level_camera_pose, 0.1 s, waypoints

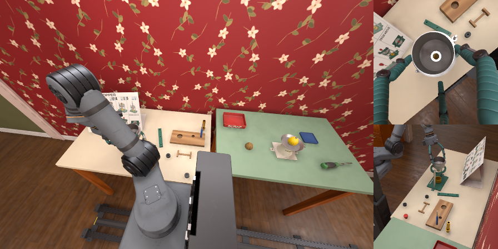R -348 650 501, 26 90 35, 96 -21 -18, 116. Base. Camera 869, 0 74 67, 100 0 0
R413662375526590535596479482116 B500500500

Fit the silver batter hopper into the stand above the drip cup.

R414671375526590535596479482110
